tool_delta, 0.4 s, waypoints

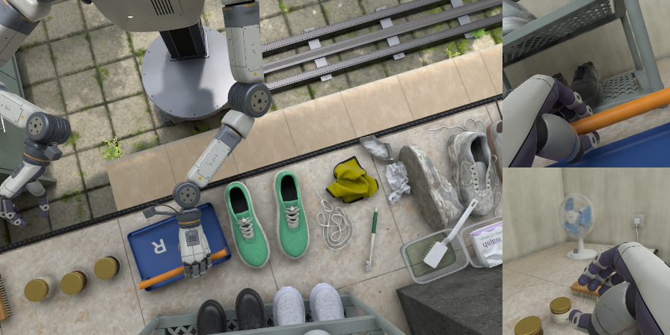R -533 865 -8, 9 57 -82, -78 -47 -41, 32, tips 14 23 124, 21 69 125, 5 70 125, -13 70 122, -27 72 109. L -172 1012 -161, -10 70 -71, -33 65 69, 5, tips 15 -38 124, 21 -57 125, 4 -57 126, -12 -57 121, -28 -59 109. Base. Camera 1066, 0 99 13, 100 0 0

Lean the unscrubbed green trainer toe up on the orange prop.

R501500500500500500499t500499500m500500500r500500500l500499500 L500500500500500500519t500514501i500489500m500490500r500488500l500489501 B500501500
